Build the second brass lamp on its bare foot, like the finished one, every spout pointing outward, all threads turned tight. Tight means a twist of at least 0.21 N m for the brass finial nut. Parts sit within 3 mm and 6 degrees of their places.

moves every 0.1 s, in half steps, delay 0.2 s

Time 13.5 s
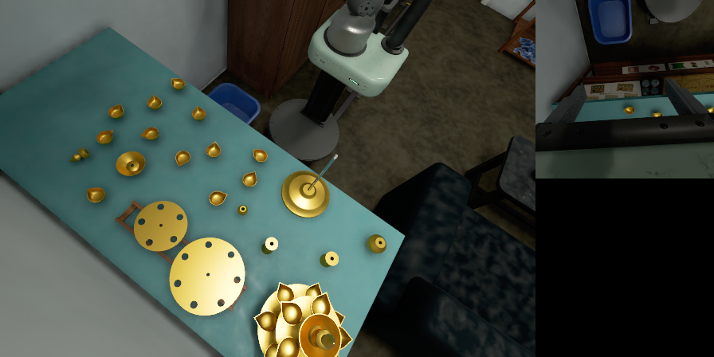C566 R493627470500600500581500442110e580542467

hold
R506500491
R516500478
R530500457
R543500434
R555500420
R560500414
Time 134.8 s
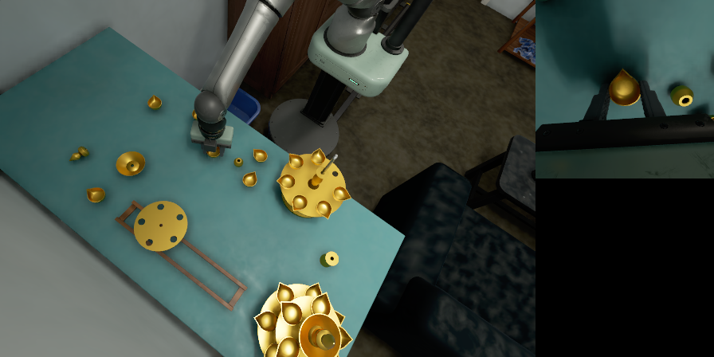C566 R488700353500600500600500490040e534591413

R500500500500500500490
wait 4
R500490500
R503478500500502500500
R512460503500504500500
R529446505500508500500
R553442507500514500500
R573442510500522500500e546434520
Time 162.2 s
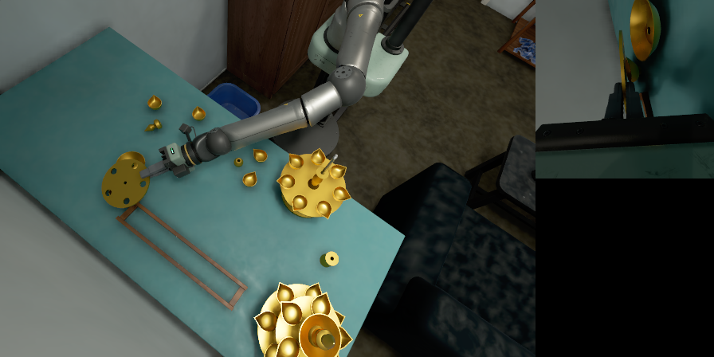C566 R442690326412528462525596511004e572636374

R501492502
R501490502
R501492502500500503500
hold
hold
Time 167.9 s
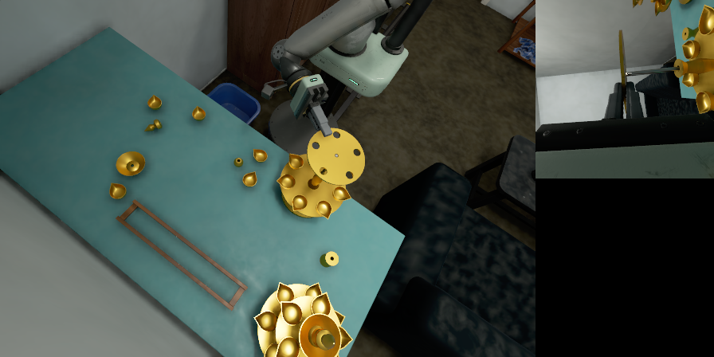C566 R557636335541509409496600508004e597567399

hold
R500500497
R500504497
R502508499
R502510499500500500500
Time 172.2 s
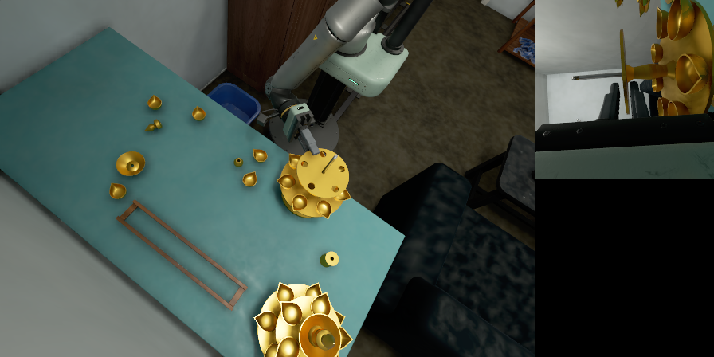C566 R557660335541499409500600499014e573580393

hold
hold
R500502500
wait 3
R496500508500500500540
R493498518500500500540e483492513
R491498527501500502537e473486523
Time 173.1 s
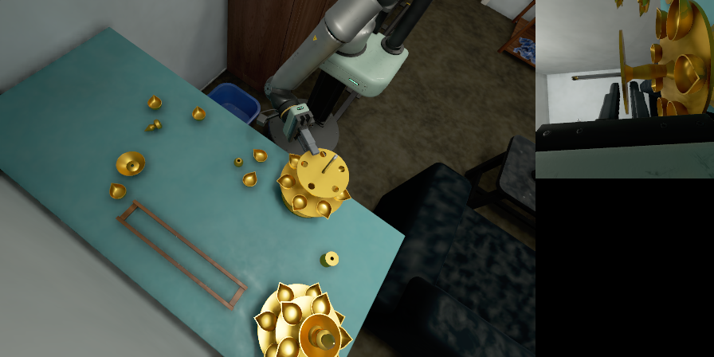C566 R557661335541499409500600499014e573580393

R496498534502500503500e481484522
R515500526507502510500e512476516
R541502511512504519500
R571504494515506526500
R588508480520508533500
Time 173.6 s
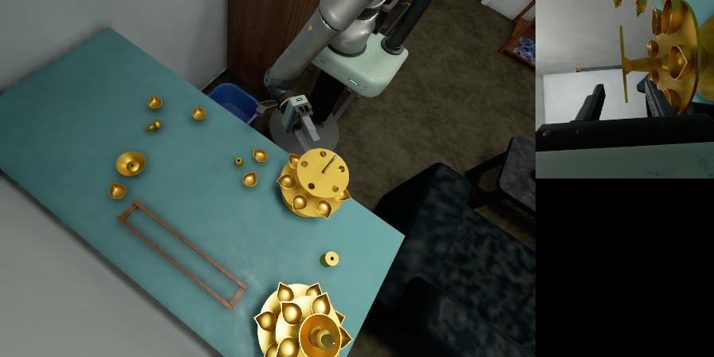C566 R556660341541502409498600501056e570576398

R597508479524510535500
R596508477524510532500
R588508467524510532500
R576508454526510533500
R561506438526508533500
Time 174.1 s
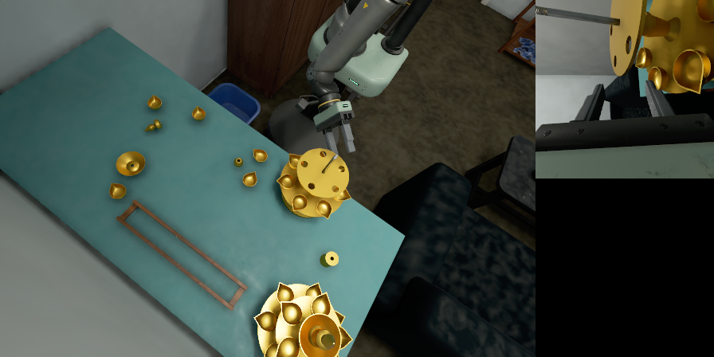C566 R580662337528531409469593522056e594560408

R546506422527508532500
R536508412527510532500
R529508410527510532500
R512514410529510531500
R491522413529510531500
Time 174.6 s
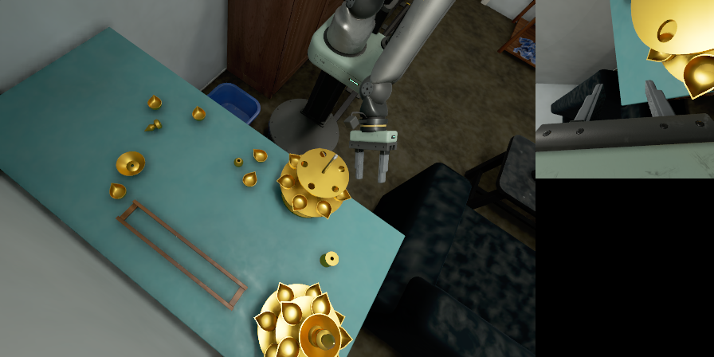C566 R596664319507558419446571546056e612556415

R467534417529510531500
R451542419528510529500
R442544421528510529500
R443542425529510528500
R445540429528510527500
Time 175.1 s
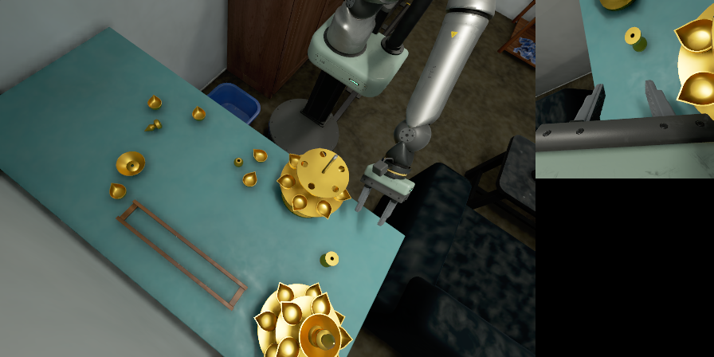C566 R593672295481576438435537566056e614568400

R447538435525508523500
R463528452519506518500
R475516471511504511500
R490506487
R496502495
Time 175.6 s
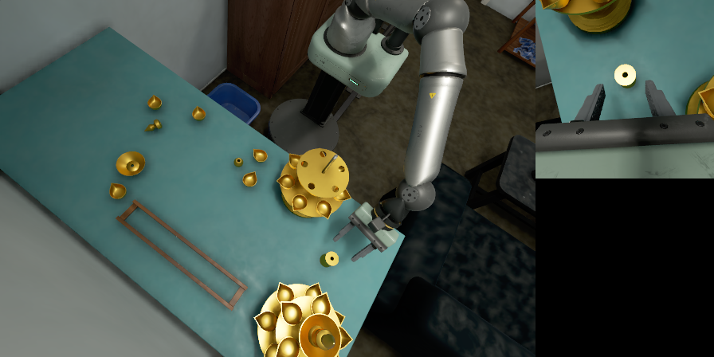C566 R579682277458582461436504577056e606593381

hold
hold
R496508498501500502500
R494518495
R488532491501500502500
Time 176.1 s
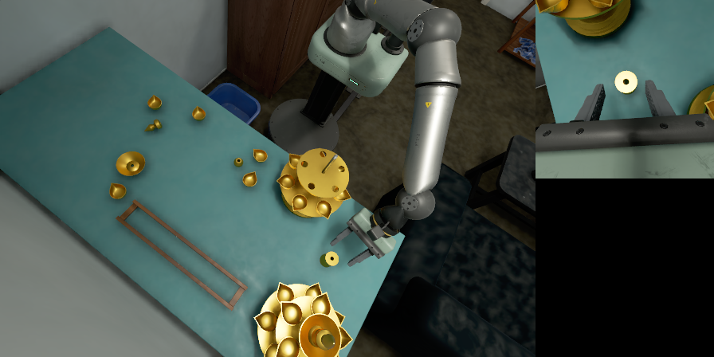C566 R578683275456582463436501577056e606596379

R486536491
R484538489501500502500
R487532490
R491524494
R495512496
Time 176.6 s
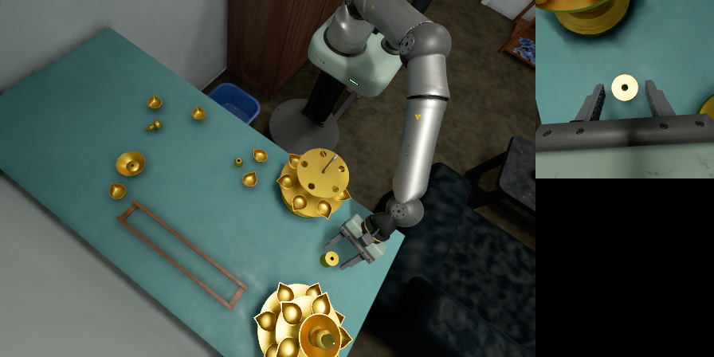C566 R574691273455582464437499577056e605604376

hold
hold
hold
hold
R500500500500500500460
R500500500500500500460
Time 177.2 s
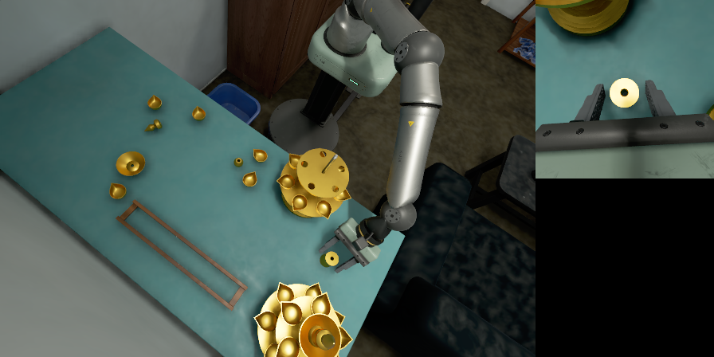C566 R573694272455582464436499577056e604607375

R500500500500500500460
R500500500500500500490
R500500500500500500490
R500500500500500500490
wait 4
R500490500
R500476500
R498452504498506501500
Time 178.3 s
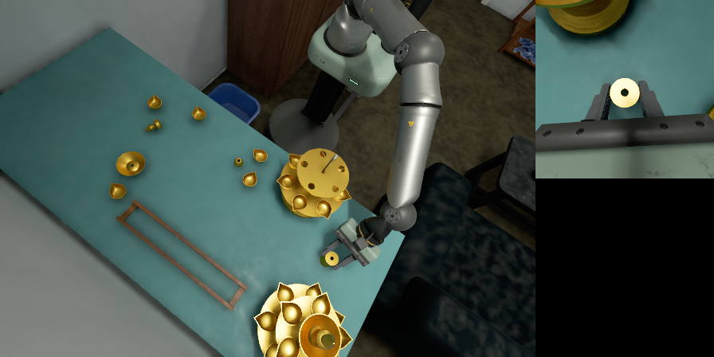C566 R573694272455582464436499577038e604607375

R497430512500514500500
R496412521500524500500
R492402529500534500500
R491398534500540500500
R488396537500542500500
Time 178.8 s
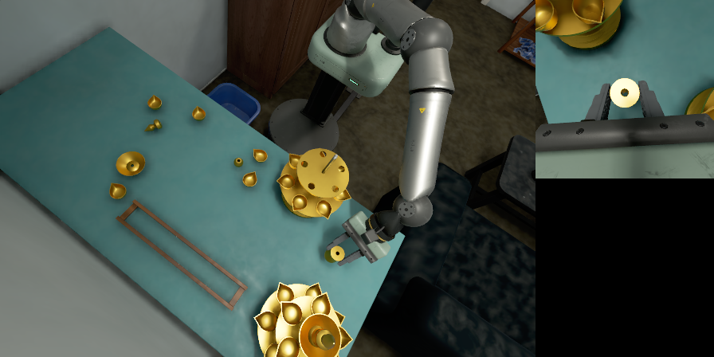C566 R572680275451582469445499584038e604599378

R488396540500544500500
R489396541500544500500
R492398546501542502500
R493402553501542502500
R492408562501542502500
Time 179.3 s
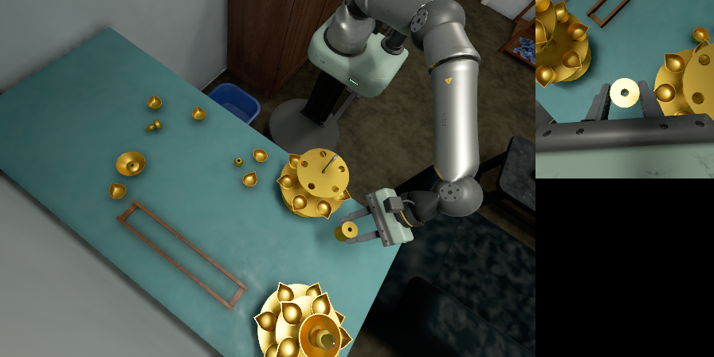C566 R569651285444582490482499598038e605592381

R490416569500540500500
R485432579500544500500e502458526
R477452588501550502500
R473474593501552502500
R471490593500550500500
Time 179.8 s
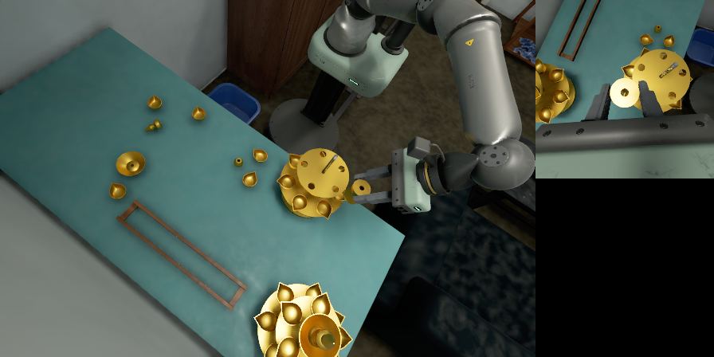C566 R567630301444582510517499599038e605584386

R478496573500538500500
R487498545502524499500
R494500522502512499500
hold
hold
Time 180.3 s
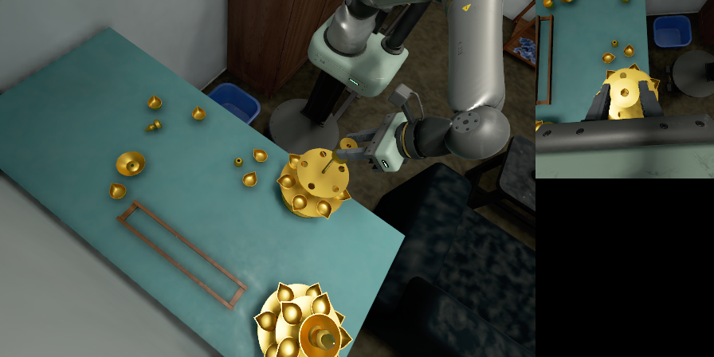C566 R561625323452582532555499583038e603573394

R500498500501500502500
hold
hold
R500502500
R498504501
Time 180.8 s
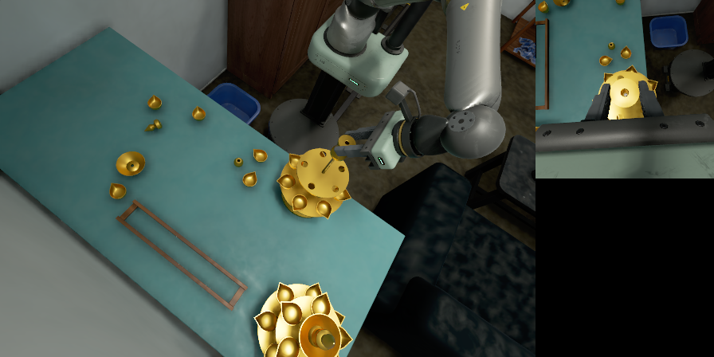C566 R560625325454582535558499581038e603573394

R498506501501502502500
R500506500
R500508500
R500508500
R500508500
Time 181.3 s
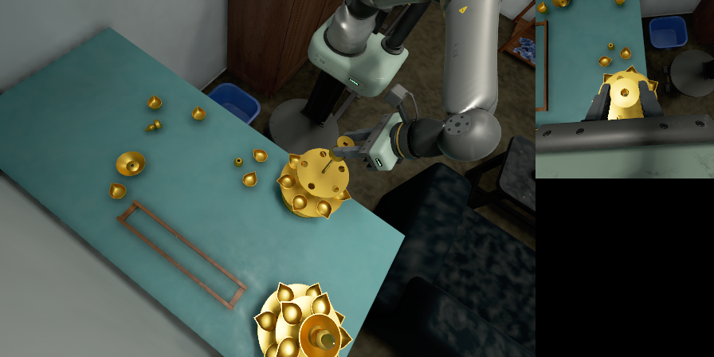C566 R560626325453581535559499581038e603574393

R500510500
R500510500
R500508500
R500508500
R500508500
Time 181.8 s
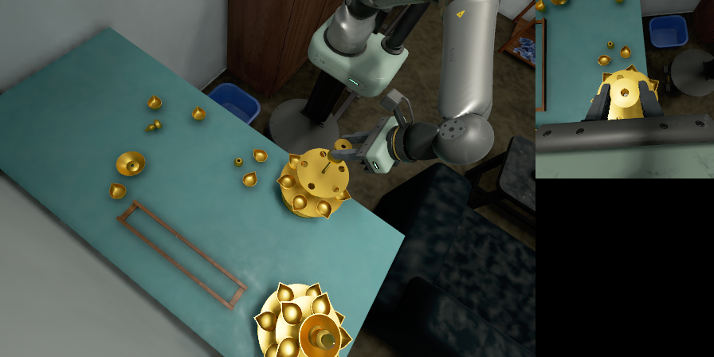C566 R560629325453581535559498581038e603574393

R500506500
R500504500
R500502500
hold
hold
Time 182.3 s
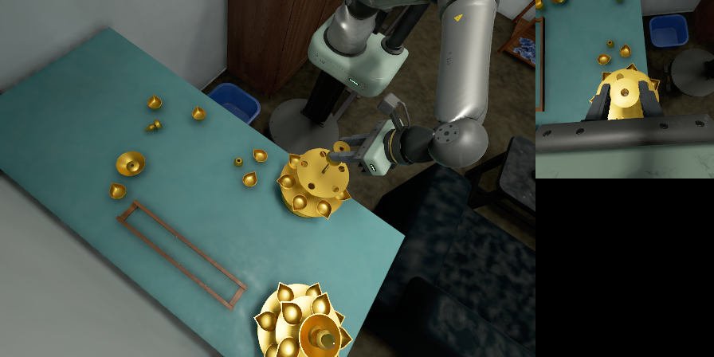C566 R560632325453581535559498581038e604574393

hold
R501508502
R501520502
R500538500
R500550500
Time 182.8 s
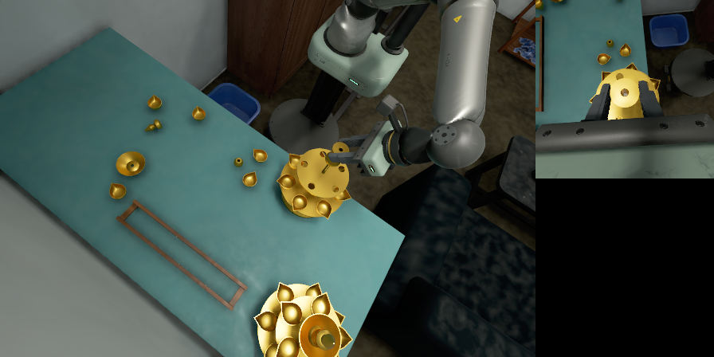C566 R560633325453581535559499581038e604575393

R500556500
R500552500
R500542500
R498528501
R500514500
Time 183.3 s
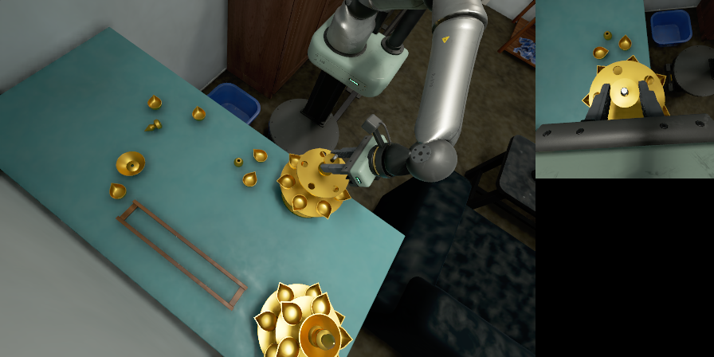C566 R560647325453581535559498581038e604577390

R500506500
hold
hold
R498502501500500500517
hold
hold
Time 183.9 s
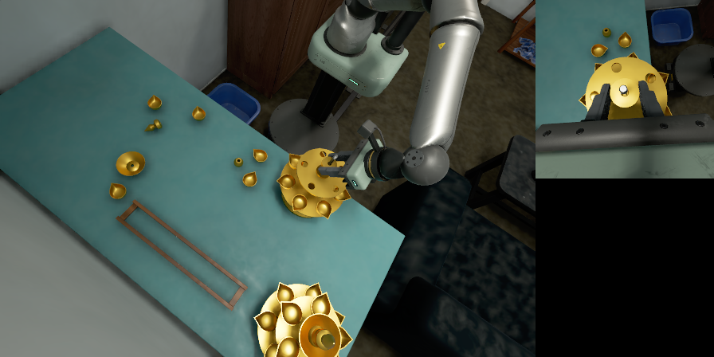C566 R560651325453581535559499581038e604578390

hold
hold
hold
R505490496
R508478494
R508466497500504500500
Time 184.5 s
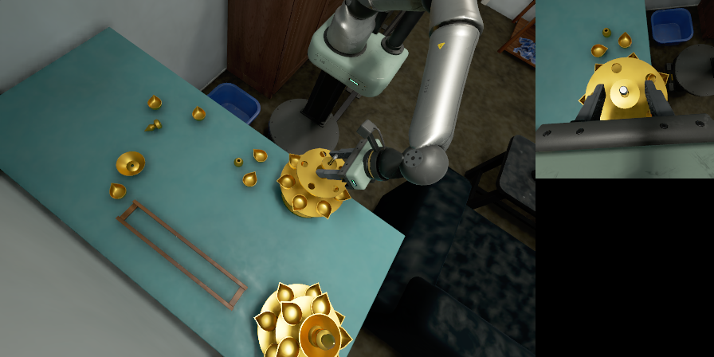C566 R560651325453581535559499581055e604578390

R500460500497514500500
R475468517495532496500
R447482536494550495500
R427492549492564493500e448504497
R419498555491572494500
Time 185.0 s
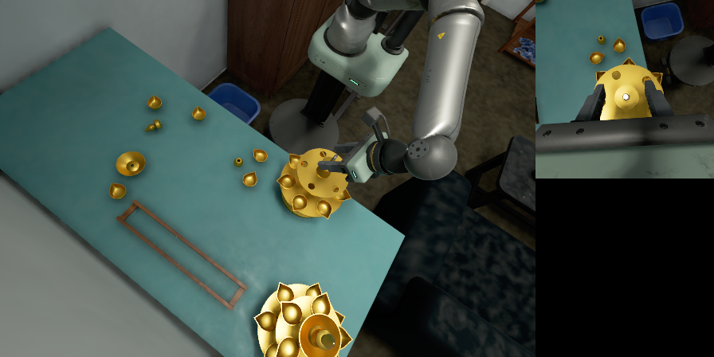C566 R557642327461583540572500569055e602578390

R414502559489576496500
R413502557488576497500
R413500554486574498500
R412500553487574500500
R410500554488574501500
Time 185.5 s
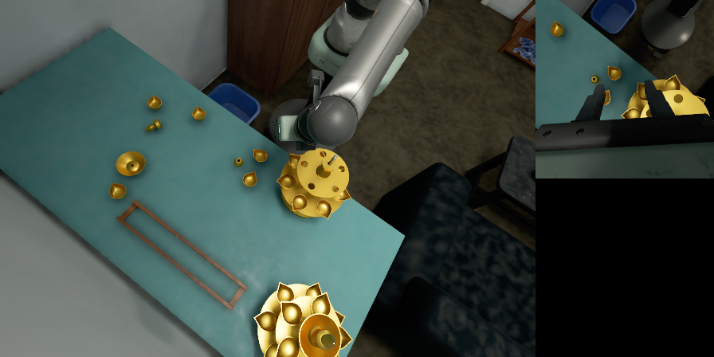C566 R534642342497589546600500506055e584578391

R409500552488574504500
R409500549488574507500
R407502549490574507500
R407504549492574509500e449508522
R407510546493574510500
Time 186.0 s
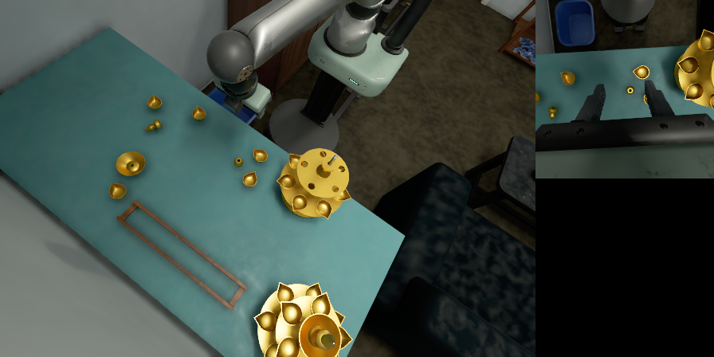C566 R509642356521594528579500438055e566577398

R413526544493574510500
R414544543494574512500
R419556542497574512500
R422566540498574514500
R420570541501574514500
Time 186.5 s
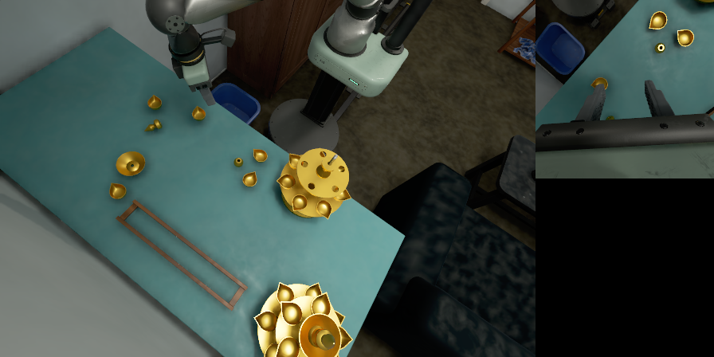C566 R484649369523597505517500402055e552580404

R420568541503574513500
R420570541504574512500e465546494
R420568541504574512500
R419570542507574512500
R421568545509572511500
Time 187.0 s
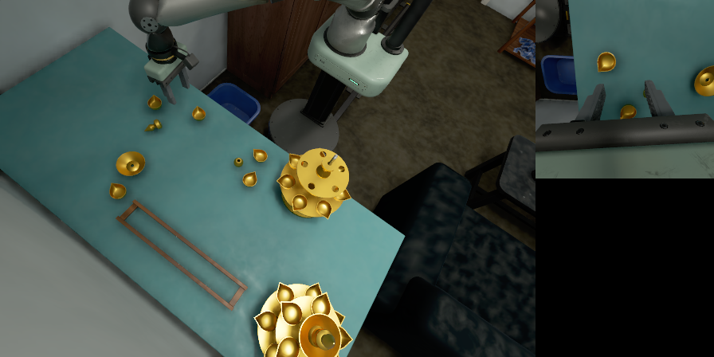C566 R462668381511599494448501415055e542589405

R424566543509570508500
R432560540508566507500
R449548529506550505500
R468530517505532504500
R483514508
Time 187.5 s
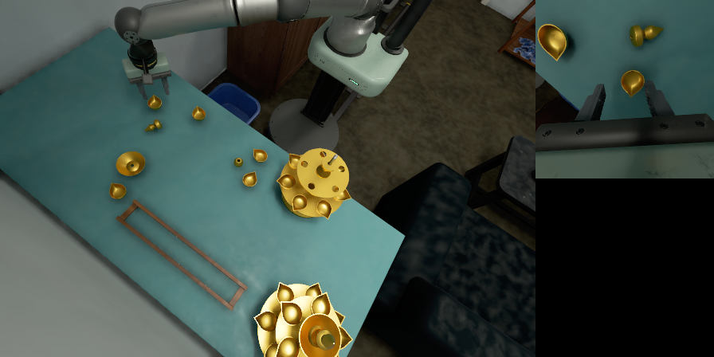C566 R441686392501600499406500466055e529607407

R495504504501504502500
R502500499
hold
hold
hold
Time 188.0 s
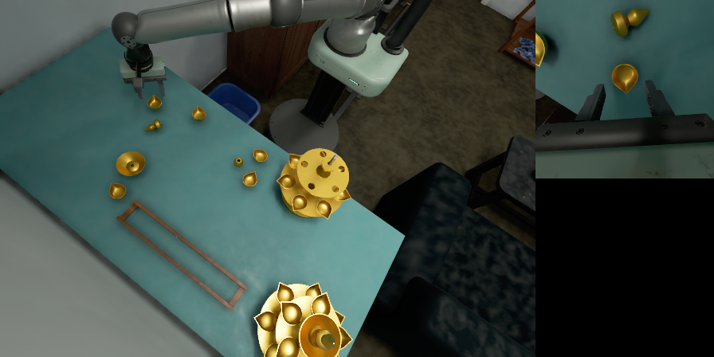C566 R438689394499600501403499476055e526613409

R499512498
R499526496497500500500
R500542497
R502548499
R499538498
R499522498
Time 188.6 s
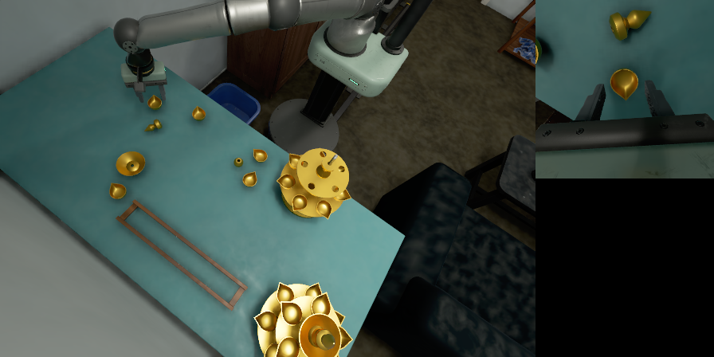C566 R438693393499600499403499476055e525615409

R500510500
hold
R500500500
hold
R500500500500498500460
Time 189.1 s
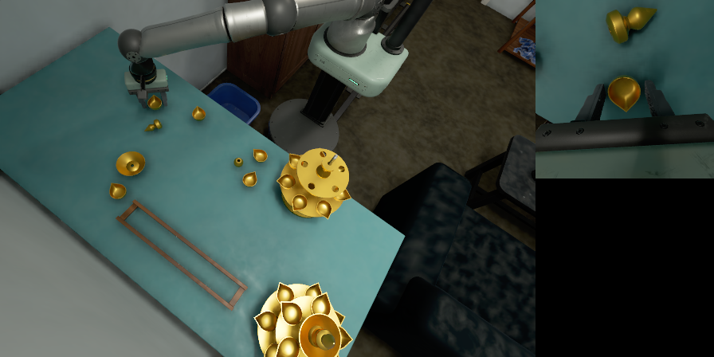C566 R438700393499600499403499476055e525618409

R500500500500498500460
R500500500500500500460
R500500500500502500490
R500500500500500500490
R500500500500500500490
hold
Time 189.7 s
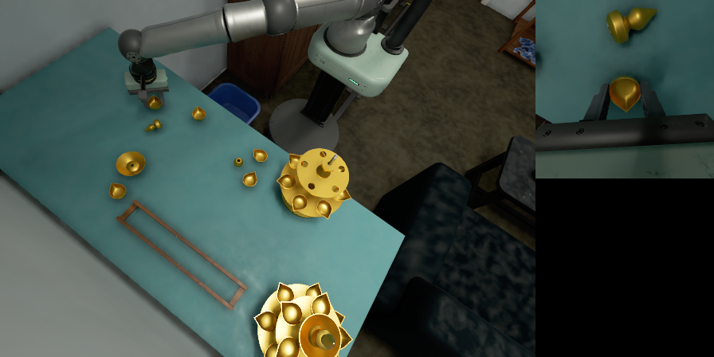C566 R438700393499600499403499475040e525618409

hold
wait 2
R500488500e502500496
R502476499
R512460493500496500500
R526444488500492500500
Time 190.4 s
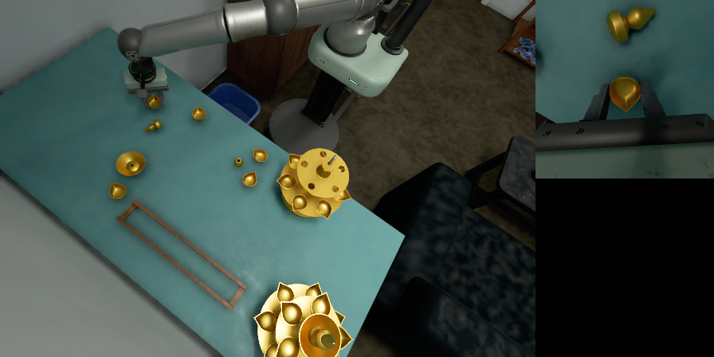C566 R438699393499600499403499475040e525618408

R546436475500488500500
R562434465502484499500
R571434458502480499500
R576434457500480500500e568436468
R577434456500480500500
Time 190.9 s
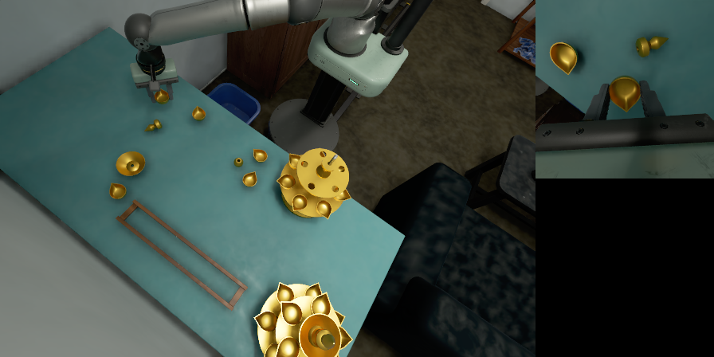C566 R450683387499600499406499465040e535604403

R577436456502478499500
R577436456502478499500
R577436456500480500500
R579440455500480500500
R580450454502478499500
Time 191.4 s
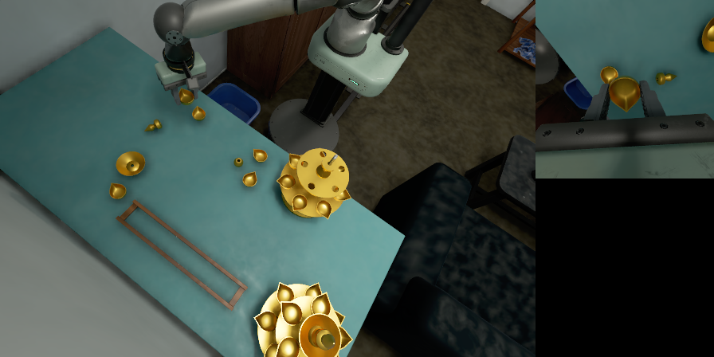C566 R471665375499600499416499446040e555586397

R583466451502478499500e566468494
R589482449499480498500e568474493
R594492445499480498500
R594496445500478500500
R594498445500478500500
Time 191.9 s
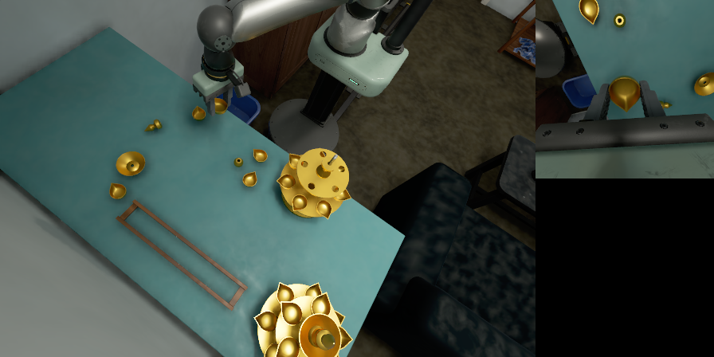C566 R493655362500600499427499432040e574575396

R594500445500478500500
R594502445502480499500
R596500444502480499500
R594498445500478500500e554498499
R594500445500478500500
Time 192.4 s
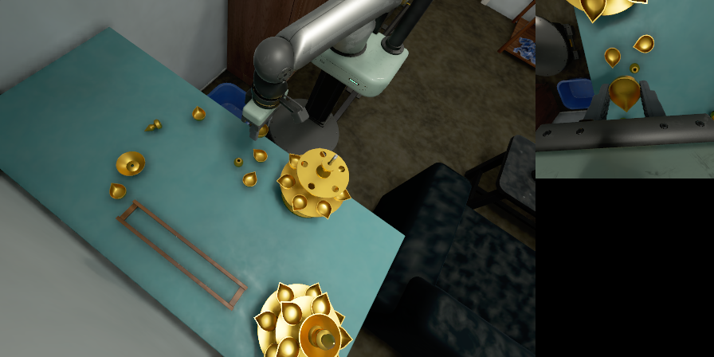C566 R522655346500600499444499417040e591570397

R591502448500480500500
R582500452499482498500
R563498464499486498500
R540500477500492500500
R517500489500496500500
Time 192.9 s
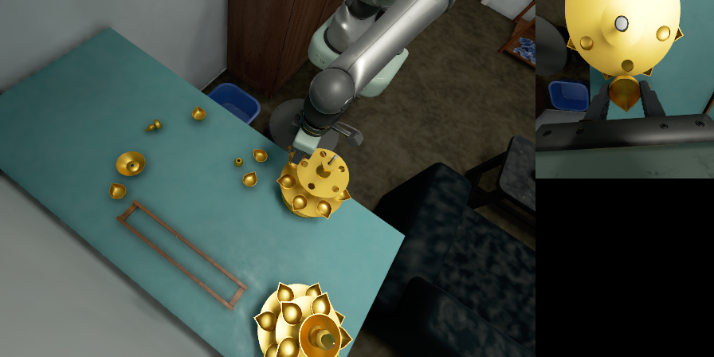C566 R546654331500600499461499408040e603570397

R505500496
hold
hold
R499502498
R498504497500502500500
R498508497
